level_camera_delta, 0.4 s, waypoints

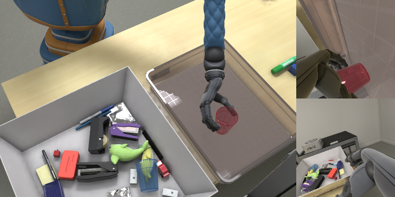R -494 722 584, 80 59 -6, -3 -6 -100, 96, tips 17 -13 122, 29 106 124, 6 107 125, -18 107 121. L 275 949 498, 58 36 -73, 79 -6 61, 72, tips 17 -2 124, 28 -91 125, 6 -91 125, -17 -92 121. Camera 998, 2 85 52, 100 -3 0

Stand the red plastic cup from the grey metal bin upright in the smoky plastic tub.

R500500500500500500500 L499498501500500500516t500510499i501490500m500490500r499491500
